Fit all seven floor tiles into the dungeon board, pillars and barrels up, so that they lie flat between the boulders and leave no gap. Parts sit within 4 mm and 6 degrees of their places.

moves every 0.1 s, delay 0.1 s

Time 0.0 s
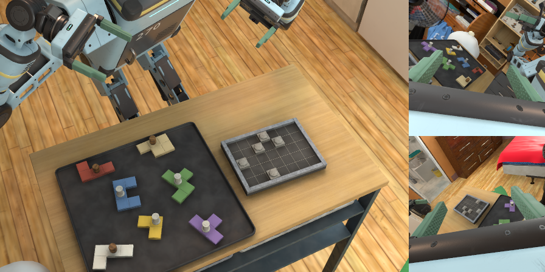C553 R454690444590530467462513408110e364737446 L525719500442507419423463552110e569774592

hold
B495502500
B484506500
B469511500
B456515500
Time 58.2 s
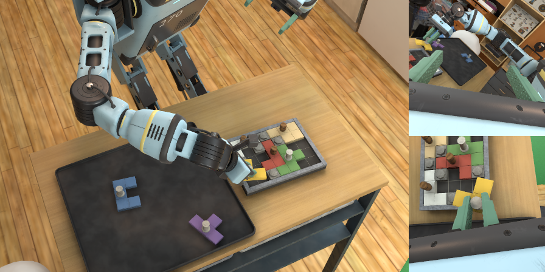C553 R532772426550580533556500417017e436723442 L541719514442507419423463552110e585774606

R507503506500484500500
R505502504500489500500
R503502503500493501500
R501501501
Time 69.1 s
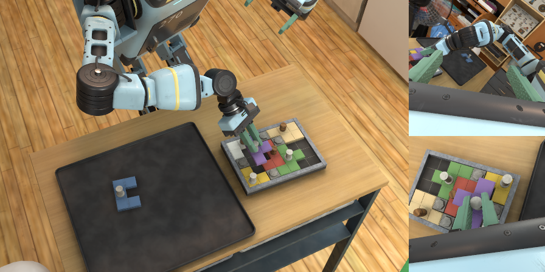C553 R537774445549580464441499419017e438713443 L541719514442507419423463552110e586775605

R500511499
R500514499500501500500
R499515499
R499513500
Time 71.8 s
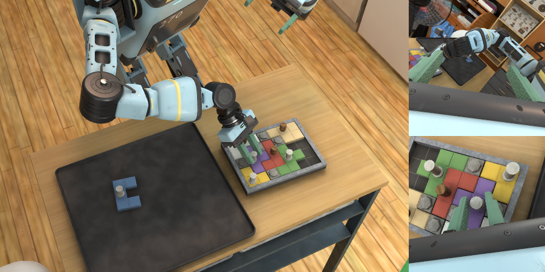C553 R537786445549580464441500419028e440720442 L541719514442507419423463552110e586775605

R497476500500501500500e495487500
R493469498500504500500e491485500
R486472494500508500503e490484501
R477485492501514500500e487493500
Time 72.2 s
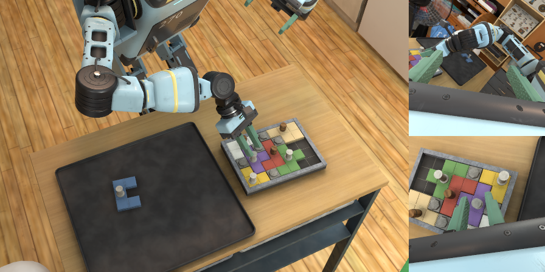C553 R535775444547579462438500422028e438715442 L541719514442507419423463552110e586775605

R472496490501518500500e489499500
R470501489500519501500e488501499
R471500489500519500500e489500500
R471503490500519500500e491502500
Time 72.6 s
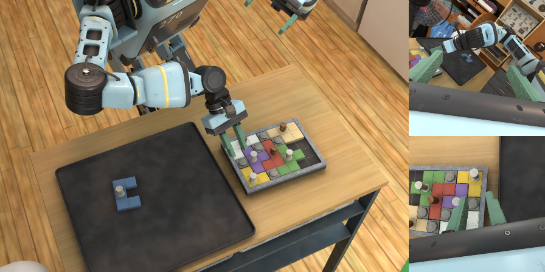C553 R523773440536580452419500441031e432713442 L541719514442507419423463552110e586775605

R471502490500519500504e491500500
R470503491500519501500
R471501491500519501504
R471501491500519500500
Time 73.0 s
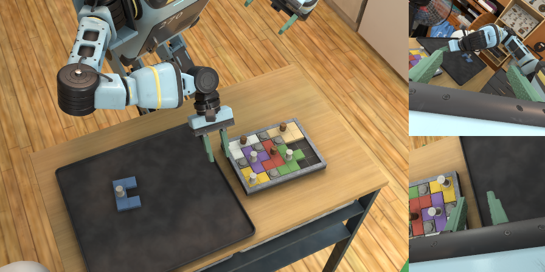C553 R510773435520580443406500466036e427713442 L541719514442507419423463552110e586775605

R469502491500519500500
R470502491500519500500
R470502491501519500503e492500502
R470502491501519500500
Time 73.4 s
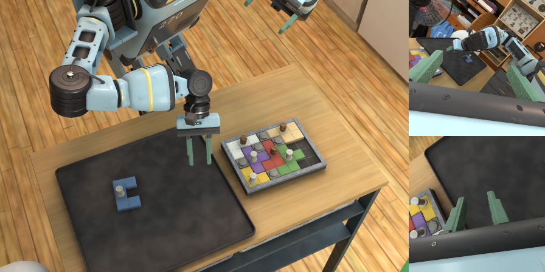C553 R497774431504580440400500494039e423715442 L541719514442507419423463552110e586775605

R470502492500519500500
R470504493500519501500
R470501492500519500503
R470502492500519500500
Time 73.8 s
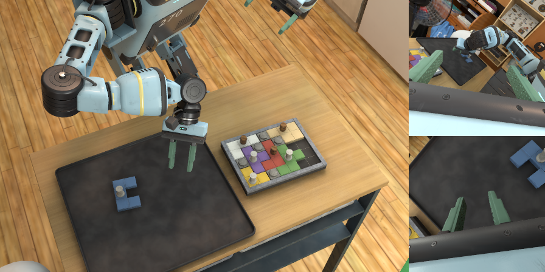C553 R484775428486580442403500523042e418716443 L541719514442507419423463552110e585774606

R470502493500519500500
R470502493500519500500
R471501493500519500503
R471501493501519500500e488500503
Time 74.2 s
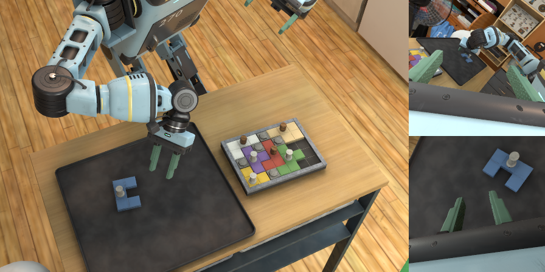C553 R471776424471580448413501550045e412717444 L541719514442507419423463552110e585774606

R471502493501519500500e489498503
R470502493500519501500
R471501494500519501503
R471501494500519500500
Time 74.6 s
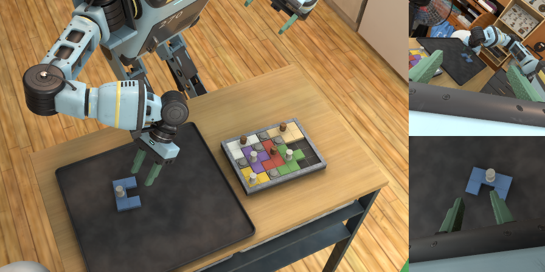C553 R458776421457580459431500572048e406717446 L541719514442507419423463552110e586775605

R472502494500518500500
R474502495500517500500
R480501496500514500500
R487501497500509500500
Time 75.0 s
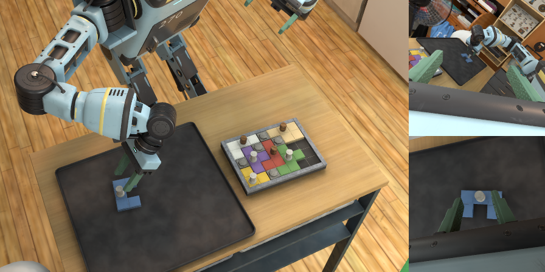C553 R446777419447580472453500588048e401719447 L541719514442507419423463552110e586775605

R493501498500505500500
R497500499
hold
hold
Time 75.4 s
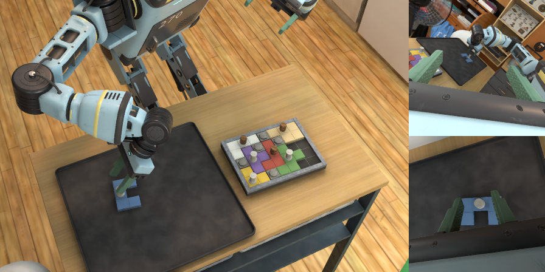C553 R444777418446580475459500591048e399719448 L541719514442507419423463552110e586775605

R499506499500500500494
R499513498500500500486
R499521498
R500524499
